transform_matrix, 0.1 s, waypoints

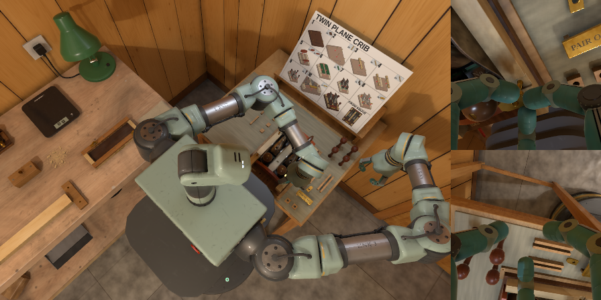R 560 -312 146, 0 0 -100, -96 26 0, 39, tips 0 -28 146, 24 14 147, -24 14 146. L 358 -113 68, -1 12 -99, 2 -99 -12, 8, tips 0 6 132, 15 -7 133, -13 -6 133. Base. Camera -53 -159 1153, 28 27 -92, 70 -72 0
right matrix: -0.263 -0.965 -0.003 0.560 -0.965 0.263 0.005 -0.312 -0.004 0.004 -1.000 0.146; gripper: 0.039; thumb: 0.000 -0.028 0.146; index: 0.024 0.014 0.147; middle: -0.024 0.014 0.146
left matrix: 1.000 0.019 -0.005 0.358 0.019 -0.992 0.123 -0.113 -0.003 -0.123 -0.992 0.068; gripper: 0.008; thumb: 0.000 0.006 0.132; index: 0.015 -0.007 0.133; middle: -0.013 -0.006 0.133
base: 0.000 0.000 0.000

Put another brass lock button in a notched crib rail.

right matrix: -0.272 -0.962 -0.005 0.559 -0.962 0.272 0.005 -0.312 -0.003 0.006 -1.000 0.146; middle: -0.024 0.014 0.147
left matrix: 1.000 0.027 -0.007 0.358 0.028 -0.987 0.161 -0.114 -0.002 -0.161 -0.987 0.056; gripper: 0.000; index: 0.009 -0.005 0.129; middle: -0.007 -0.006 0.129
